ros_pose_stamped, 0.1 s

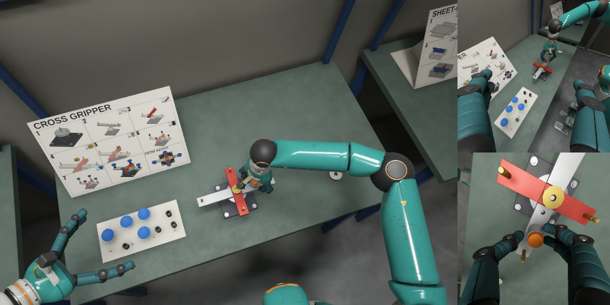R 505 -63 103, 1 1 -100, 89 46 1, 30, tips 0 -25 146, 12 23 147, -12 22 146. L 388 339 403, 45 -75 -48, -86 -51 -2, 126, tips 0 75 145, 12 -74 147, -12 -74 147. Base. Camera 198 133 1108, 39 -13 -91, -30 -95 1
right_pose: {position: {x: 0.5047, y: -0.0627, z: 0.1034}, orientation: {x: 0.518, y: 0.855, z: 0.006, w: 0.003}}
right_gripper: {position: 0.0302}
right_thumb: {thumb_x: 0.0000, thumb_y: -0.0246, thumb_z: 0.1458}
right_index: {index_x: 0.0115, index_y: 0.0229, index_z: 0.1468}
right_middle: {middle_x: -0.0115, middle_y: 0.0225, middle_z: 0.1464}
left_pose: {position: {x: 0.3876, y: 0.3385, z: 0.4034}, orientation: {x: 0.746, y: -0.430, z: 0.446, w: 0.245}}
left_gripper: {position: 0.1261}
left_thumb: {thumb_x: 0.0000, thumb_y: 0.0751, thumb_z: 0.1454}
left_index: {index_x: 0.0115, index_y: -0.0741, index_z: 0.1465}
left_middle: {middle_x: -0.0115, middle_y: -0.0741, middle_z: 0.1465}
base: {forward: 0.0000, left: 0.0000, turn_left: 0.000}

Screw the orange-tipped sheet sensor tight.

right_pose: {position: {x: 0.5047, y: -0.0629, z: 0.1032}, orientation: {x: 0.521, y: 0.853, z: 0.006, w: 0.003}}
right_gripper: {position: 0.0204}
right_thumb: {thumb_x: 0.0000, thumb_y: -0.0186, thumb_z: 0.1458}
right_index: {index_x: 0.0115, index_y: 0.0179, index_z: 0.1468}
right_middle: {middle_x: -0.0115, middle_y: 0.0185, middle_z: 0.1464}
left_pose: {position: {x: 0.3876, y: 0.3385, z: 0.4033}, orientation: {x: 0.746, y: -0.430, z: 0.446, w: 0.245}}
base: {forward: 0.0000, left: -0.0001, turn_left: 0.000}
